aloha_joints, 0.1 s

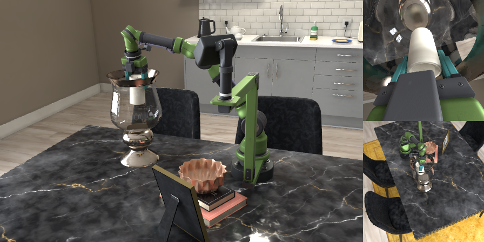R joints 0 34 14 45 -66 126 -123, 498 0 1120, 5 -23 -97, 99 -8 7, 67. Camera -237 1309 1502, 36 -87 -35, -93 -37 -3
[0.005, 0.585, 0.236, 0.785, -1.157, 2.206, -2.148, 0.71]

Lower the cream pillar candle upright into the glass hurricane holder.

[0.010, 0.599, 0.260, 0.886, -1.101, 2.110, -2.046, 0.61]
